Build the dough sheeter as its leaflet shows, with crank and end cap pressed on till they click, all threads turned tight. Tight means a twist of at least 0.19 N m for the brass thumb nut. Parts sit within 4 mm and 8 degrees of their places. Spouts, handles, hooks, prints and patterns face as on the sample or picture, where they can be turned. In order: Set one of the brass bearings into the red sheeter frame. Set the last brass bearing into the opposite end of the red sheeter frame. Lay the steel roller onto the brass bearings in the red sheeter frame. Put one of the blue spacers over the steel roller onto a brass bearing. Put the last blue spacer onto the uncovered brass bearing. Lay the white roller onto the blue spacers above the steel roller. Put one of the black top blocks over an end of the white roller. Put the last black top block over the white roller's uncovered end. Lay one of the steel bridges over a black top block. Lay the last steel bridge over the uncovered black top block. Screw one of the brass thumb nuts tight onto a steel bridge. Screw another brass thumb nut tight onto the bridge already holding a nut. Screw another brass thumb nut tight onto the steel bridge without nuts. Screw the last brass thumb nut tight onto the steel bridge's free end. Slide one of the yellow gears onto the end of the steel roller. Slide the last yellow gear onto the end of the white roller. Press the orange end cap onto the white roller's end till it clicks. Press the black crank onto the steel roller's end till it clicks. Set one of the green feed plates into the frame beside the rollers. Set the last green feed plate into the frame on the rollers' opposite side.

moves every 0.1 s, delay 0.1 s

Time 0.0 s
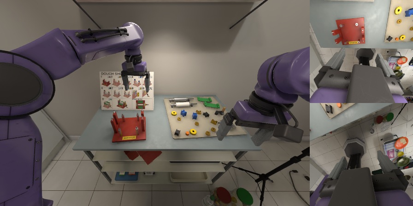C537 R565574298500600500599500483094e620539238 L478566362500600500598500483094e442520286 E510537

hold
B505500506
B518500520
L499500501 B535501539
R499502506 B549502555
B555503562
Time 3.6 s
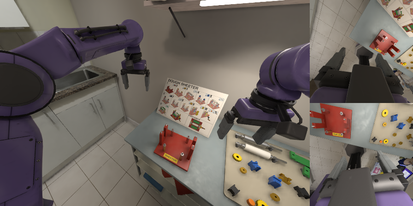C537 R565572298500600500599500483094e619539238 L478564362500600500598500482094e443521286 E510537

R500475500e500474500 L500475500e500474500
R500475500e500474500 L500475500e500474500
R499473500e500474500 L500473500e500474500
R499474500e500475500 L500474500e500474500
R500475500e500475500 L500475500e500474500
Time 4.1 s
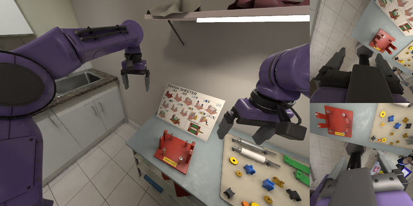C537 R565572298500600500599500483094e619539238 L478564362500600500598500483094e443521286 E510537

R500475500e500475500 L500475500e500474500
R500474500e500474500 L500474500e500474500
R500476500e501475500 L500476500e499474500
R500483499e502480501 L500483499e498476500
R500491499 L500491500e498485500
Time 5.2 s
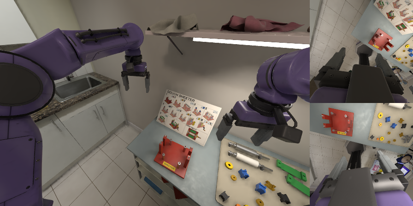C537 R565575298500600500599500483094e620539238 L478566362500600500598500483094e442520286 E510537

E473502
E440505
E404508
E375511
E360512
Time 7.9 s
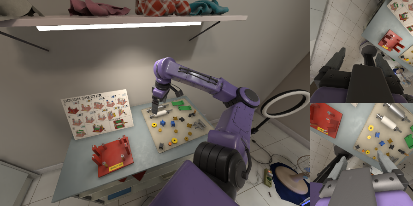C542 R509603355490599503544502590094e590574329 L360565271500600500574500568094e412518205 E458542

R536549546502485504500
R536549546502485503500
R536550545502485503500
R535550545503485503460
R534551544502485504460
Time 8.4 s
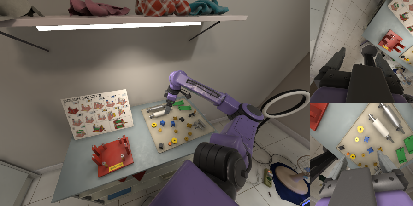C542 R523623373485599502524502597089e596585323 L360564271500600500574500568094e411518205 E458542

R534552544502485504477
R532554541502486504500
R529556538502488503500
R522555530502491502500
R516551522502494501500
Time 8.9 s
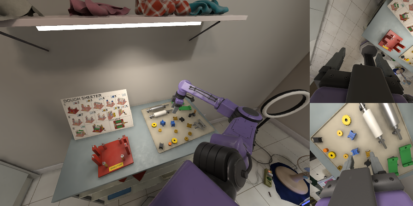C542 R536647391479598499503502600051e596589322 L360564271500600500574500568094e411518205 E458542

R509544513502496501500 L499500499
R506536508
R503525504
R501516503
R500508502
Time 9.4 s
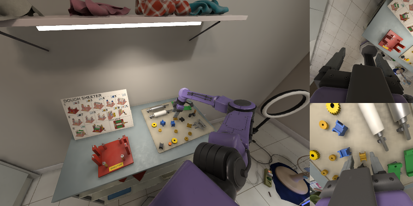C542 R540664395478597499498501600051e592582327 L360564271500600500574500568094e412518205 E458542

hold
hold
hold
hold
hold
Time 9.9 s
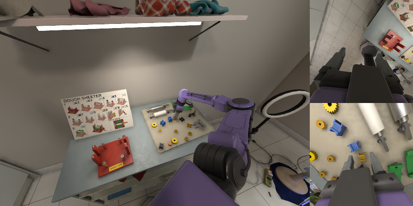C542 R540666396478597499498500600051e591581328 L360564271500600500574500568094e412518205 E458542

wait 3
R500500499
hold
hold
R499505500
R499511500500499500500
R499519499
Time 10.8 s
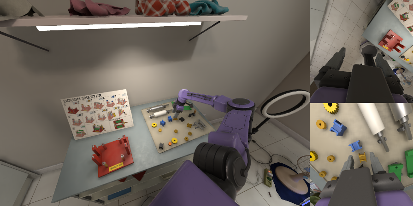C542 R540666396478597500498500600051e591581328 L360564271500600500574500568094e411518205 E458542

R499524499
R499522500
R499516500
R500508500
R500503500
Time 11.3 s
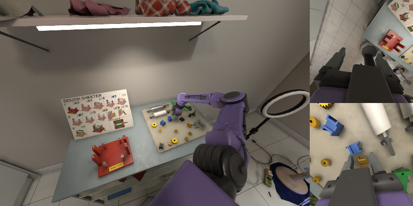C542 R539675395478597499497500600051e585576333 L360565271500600500574500568094e412518205 E458542

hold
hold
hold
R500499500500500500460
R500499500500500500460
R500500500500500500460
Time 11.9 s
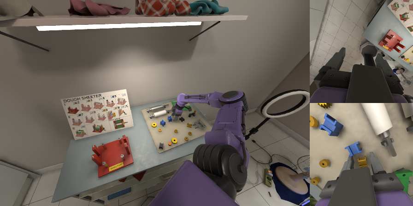C542 R539675395478597499497500600042e584576334 L360564271500600500574500568094e412518205 E458542

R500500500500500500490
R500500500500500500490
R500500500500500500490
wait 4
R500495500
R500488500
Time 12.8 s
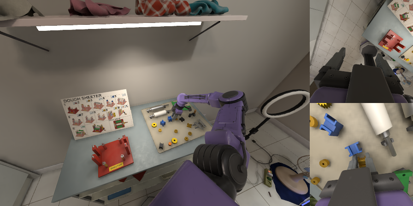C542 R539675395478597499497500600026e584576334 L360564271500600500574500568094e412518205 E458542

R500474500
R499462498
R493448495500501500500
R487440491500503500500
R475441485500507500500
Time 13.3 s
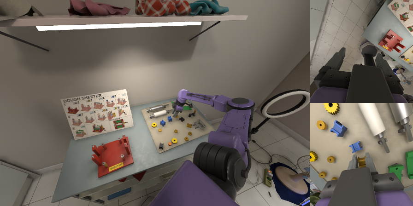C542 R539664395477597499497500600026e592583327 L360564271500600500574500568094e411518205 E458542

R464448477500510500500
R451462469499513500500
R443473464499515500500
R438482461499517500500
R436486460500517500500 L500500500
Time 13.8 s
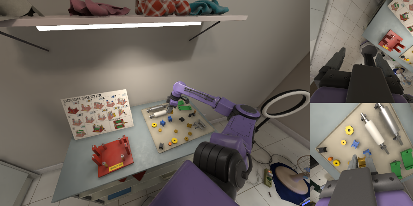C542 R520642384478597504515500599026e593584326 L360564271500600500574500568094e412518205 E458542

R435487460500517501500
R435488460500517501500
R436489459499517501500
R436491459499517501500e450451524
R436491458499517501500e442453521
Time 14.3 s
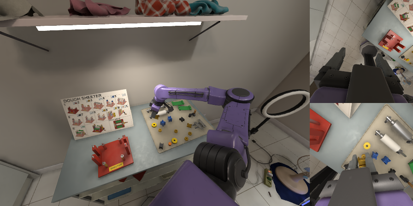C542 R495637368480597510538499592026e583569334 L360564271500600500574500568094e412518205 E458542

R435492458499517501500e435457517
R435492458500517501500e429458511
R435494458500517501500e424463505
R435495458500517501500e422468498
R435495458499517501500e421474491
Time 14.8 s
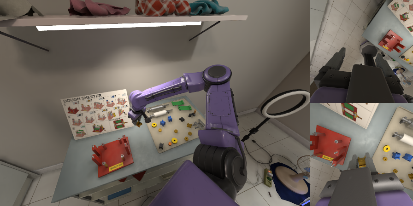C542 R467634351482597515561499579026e555550340 L360564271500600500574500568094e412518205 E458542

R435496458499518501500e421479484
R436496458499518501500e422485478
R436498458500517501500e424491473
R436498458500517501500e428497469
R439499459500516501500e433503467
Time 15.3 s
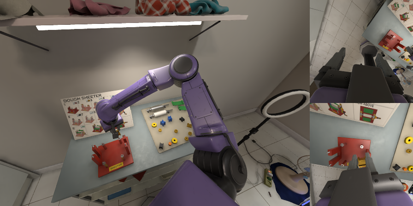C542 R437631332487597519581499558026e515540331 L360564271500600500574500568094e412518205 E458542

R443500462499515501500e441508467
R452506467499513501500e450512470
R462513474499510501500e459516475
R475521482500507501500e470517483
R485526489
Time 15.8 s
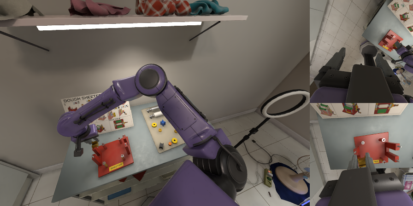C542 R415634318491597521592500540026e494545319 L360564271500600500574500568094e412518205 E458542

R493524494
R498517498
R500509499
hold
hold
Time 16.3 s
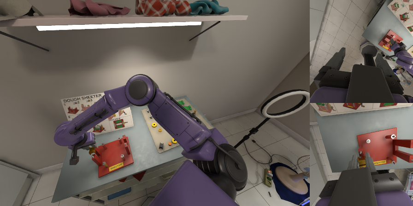C542 R413642316491597522592500538026e491549317 L360565271500600500574500568094e412518205 E458542

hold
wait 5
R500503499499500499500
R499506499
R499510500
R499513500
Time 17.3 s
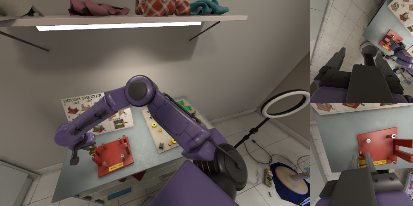C542 R412643316491597521592500538026e490550317 L360564271500600500574500568094e412518205 E458542

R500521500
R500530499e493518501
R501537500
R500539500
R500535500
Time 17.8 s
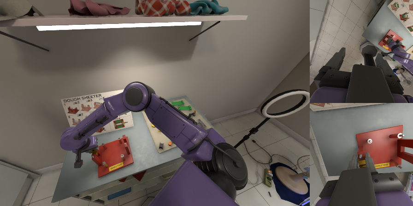C542 R412653316492597521592500538026e487556317 L360564271500600500574500568094e412518205 E458542

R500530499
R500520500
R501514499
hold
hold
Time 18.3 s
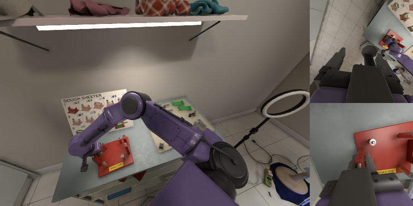C542 R412665316492597521592500538026e484563316 L360564271500600500574500568094e412518205 E458542

hold
hold
R501501500499500500510
R501501500499500500508
hold
hold
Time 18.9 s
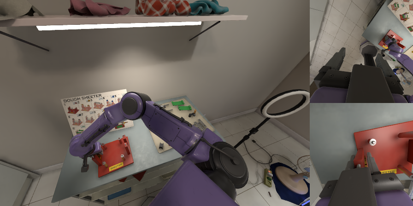C542 R412666316491598520592500538034e484563316 L360564271500600500574500568094e412518205 E458542

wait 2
R500494500
R500486500e504493503
R500472500e507485504
R500459500e510477504
R500446500e513469502
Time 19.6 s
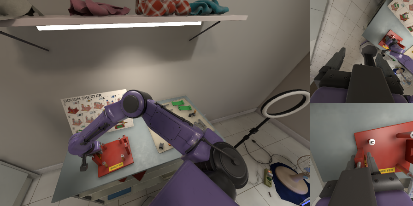C542 R412660316491598520592500538034e486559317 L360564271500600500574500568094e412518205 E458542

R501440501e516466501
R506444502500503500500e518468502
R514454505500506500500e520470503
R528470511500512499500e523472506
R542485517500517499500e528473508
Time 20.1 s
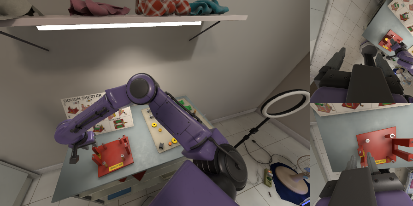C542 R415637317492597521594501535034e495544319 L360564271500600500574500568094e412518205 E458542

R558495523500524499500e534472510
R568501526500528500500e540472510
R575502528500531500500e543472509
R577503528500532499500e544475507
R577503528500532499500e544478505
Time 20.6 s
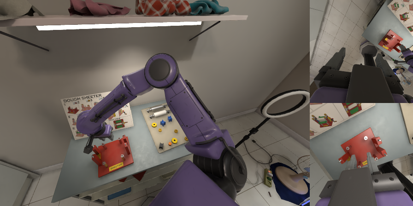C542 R438635326499597522600501503034e508534322 L360564271500600500574500568094e412518205 E458542

R577504528500532499500e545482504
R577505528500532499500e545484503
R577505528500532499500e545487502
R578506528500532499500e545489500
R577506527500532499500e545492499
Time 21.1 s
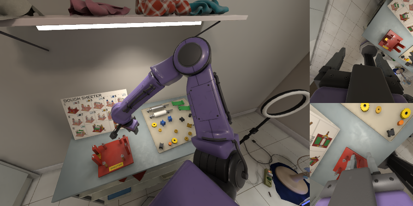C542 R471637338509598520590501456034e528526324 L360564271500600500574500568094e412518205 E458542

R577507527500531499500e544494497
R576507527500531499500e542496496
R577508527500532499500e536495493
R577509526500532499500e519490487
R577509526500532499500e500486484
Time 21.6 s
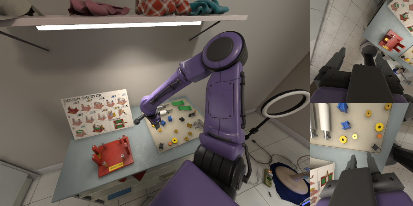C542 R504639350517598513560500420034e548524323 L360564271500600500574500568094e412518205 E458542

R576509527500531499504e487487485
R575508528501532499500e487494493
R575509528501531499509e496502502
R576510528501531499500e509509510
R577511528501531499503e512514515
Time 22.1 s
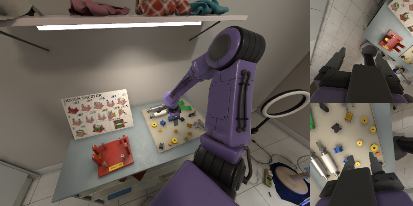C542 R537644361521598503516499401047e548520319 L360564271500600500574500568094e412518205 E458542

R575514527501531499500e516519519
R571517525501529498500e519523521
R559525521501524498500
R546533516500518499500
R530537510500512499500
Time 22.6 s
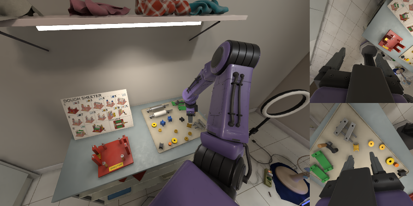C542 R569652373521598493470499405050e557532329 L360564271500600500574500568094e412518205 E458542

R518535506
R509527503501503499500
R503518501
R501509500
hold
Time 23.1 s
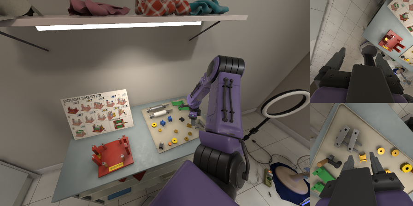C542 R575665375521597491462499408050e558541335 L360564271500600500574500568094e412518205 E458542

hold
hold
hold
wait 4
R499505500
R499511500e502509504
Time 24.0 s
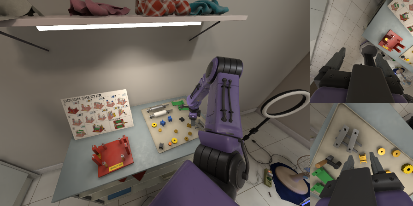C542 R575665375521597491462500408050e558541335 L360564271500600500574500568094e412518205 E458542

R499520500e502515508
R499525500e502519510
R500523500
R500516500
R500508501
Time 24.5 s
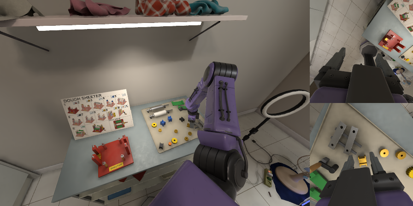C542 R575674375521597491462500408050e559548339 L360564271500600500574500568094e411518205 E458542

hold
hold
hold
hold
R500500500500500500460
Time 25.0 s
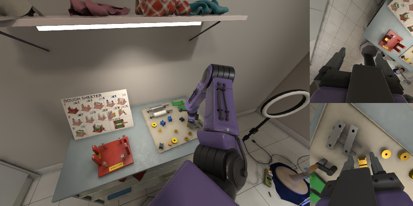C542 R575675375521597491462500408050e559548339 L360565271500600500574500568094e412518205 E458542

R500500499500500500460
R500499499500500500468
hold
hold
R500500500
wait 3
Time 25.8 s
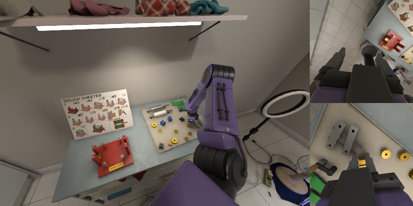C542 R575675375521597491462500408026e558548339 L360565271500600500574500568094e412518205 E458542

hold
R500494500
R500486500
R499472500
R498459499e500469482
R492445498500497500500e498460475
R484438496500492500500e495455469
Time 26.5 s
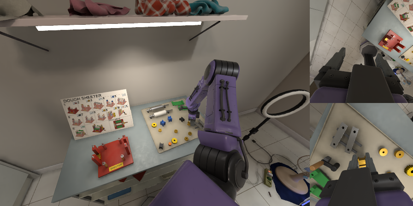C542 R574665375521598492462500407026e558538333 L360564271500600500574500568094e411518205 E458542

R470442492500483500500e489456467
R456453488499476500500e484462469
R442468484499468499500e479470474
R432479482499463499500e476477479
R426487480499460500500e475482482
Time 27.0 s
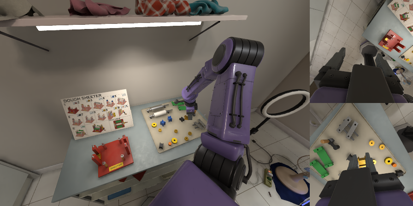C542 R561645372522597497487500401026e553524323 L360564271500600500574500568094e411518205 E458542

R424489479499459501500e477486484
R423490479499459501500e479488486
R423490477500459501500e481491488
R424491476500459501500
R423491475499458501500
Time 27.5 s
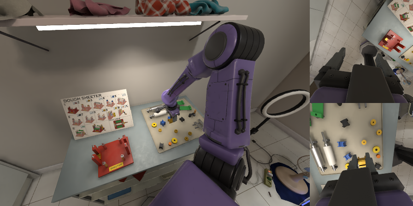C542 R528640362521597510547499412026e542517315 L360564271500600500574500568094e412518205 E458542

R423491475499458501500e484498496
R423492473499458501500e486501500
R423492472499458501500e486504503
R424492471499458501500e484506505
R424492470499458501500e482508507
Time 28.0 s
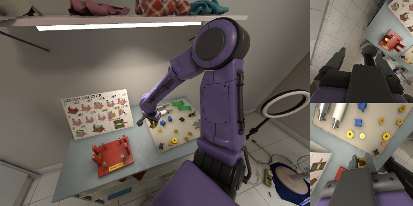C542 R492635350509597520593499462026e532517313 L360564271500600500574500568094e412518205 E458542

R426492470499459501500e480510509
R430493471499462501500e480512510
R437494473499465502500e481513511
R447500477499471501500e480514511
R458507481499476501500
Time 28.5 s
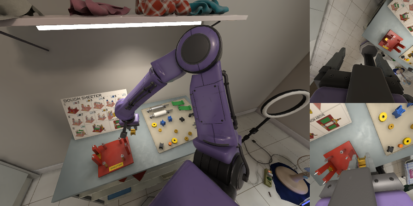C542 R465632339498598522599499515026e525520316 L360564271500600500574500568094e412518205 E458542

R471517487499484501500
R482524492499490501500
R491523497
R497517499
R499509500500500501500
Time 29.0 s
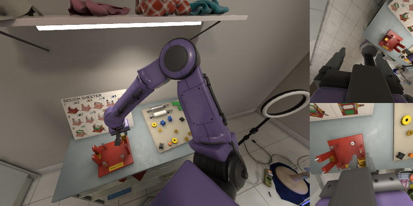C542 R452640333493598519592499538026e516526319 L360564271500600500574500568094e412518205 E458542

hold
hold
hold
hold
hold
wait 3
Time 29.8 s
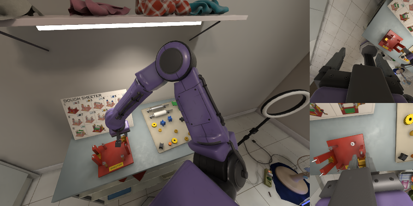C542 R452642333492598519592500538026e514527319 L360564271500600500574500568094e412518205 E458542

hold
R501503500
R502506499
R502510499
R501513499e492506502
R500521500e487511503
R500530500e481515502
